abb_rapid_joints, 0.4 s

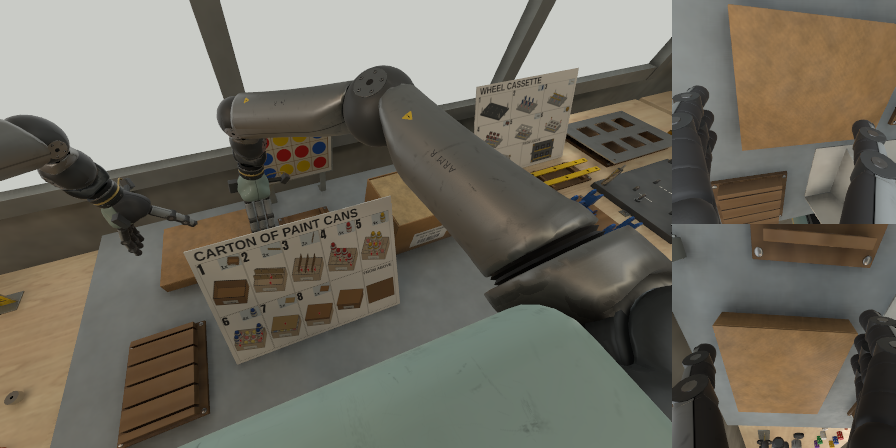R joints 97 -2 -119 55 -60 28 -35, 642 35 102, -1 18 -98, -99 -15 -1, 126, tips 0 -75 145, 23 74 147, 0 74 147, -23 74 147. L joints 104 35 -124 72 -60 29 -140, 639 269 121, -1 -22 -98, -1 -98 22, 126, tips 0 76 145, 23 -74 147, 0 -74 147, -23 -74 146. Torso joints 722. Base. Camera 127 -24 661, 57 -21 -79, -34 -94 0
T_ROB_R: MoveAbsJ [97.2,-2.3,-119.3,54.6,-59.5,28.0,-35.1], vmax, fine, tool0;
T_ROB_R: g_MoveTo 126.1;
T_ROB_R: Set_thumb [0.0,-75.3,145.3];
T_ROB_R: Set_index [23.0,74.3,146.7];
T_ROB_R: Set_middle [0.0,73.9,147.1];
T_ROB_R: Set_ring [-23.0,73.9,147.0];
T_ROB_L: MoveAbsJ [104.0,34.7,-124.4,71.6,-60.0,28.9,-139.9], vmax, fine, tool0;
T_ROB_L: g_MoveTo 126.1;
T_ROB_L: Set_thumb [0.0,75.5,145.1];
T_ROB_L: Set_index [23.0,-74.3,147.0];
T_ROB_L: Set_middle [0.0,-73.6,147.0];
T_ROB_L: Set_ring [-23.0,-74.0,146.4];
Set_torso [722.0];
Set_base [0.0,0.0,0.0];

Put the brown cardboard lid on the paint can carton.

T_ROB_R: MoveAbsJ [93.7,-3.1,-120.9,51.7,-57.3,27.2,-36.3], vmax, fine, tool0;
T_ROB_R: g_MoveTo 125.5;
T_ROB_R: Set_thumb [0.0,-75.6,145.4];
T_ROB_R: Set_index [23.0,74.3,146.8];
T_ROB_R: Set_middle [0.0,73.8,147.1];
T_ROB_R: Set_ring [-23.0,73.8,147.0];
T_ROB_L: MoveAbsJ [100.2,33.5,-124.5,69.5,-57.2,27.6,-139.8], vmax, fine, tool0;
T_ROB_L: Set_thumb [0.0,75.6,145.1];
T_ROB_L: Set_index [23.0,-73.5,147.1];
T_ROB_L: Set_ring [-23.0,-74.1,146.4];
